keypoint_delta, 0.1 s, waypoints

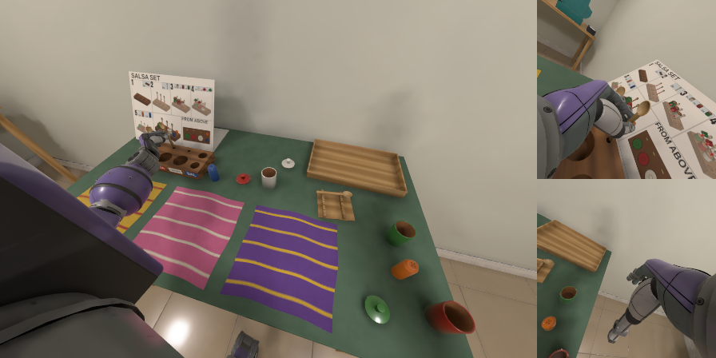R 484 227 129, 0 100 0, 47 0 88, 96, tips 15 -12 123, 21 106 124, 4 106 125, -13 107 122. L -421 424 623, 34 26 90, 94 -1 -35, 5, tips 16 -35 124, 24 -55 125, 6 -55 126, -10 -43 56. Base. Head 28 48. Camera 539, 0 74 67, 100 0 0

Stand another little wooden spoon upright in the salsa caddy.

R500500499500499500500499501 L499499501496501501505501497t501488496i498507497m500505498r500501500 B500500500 E502497
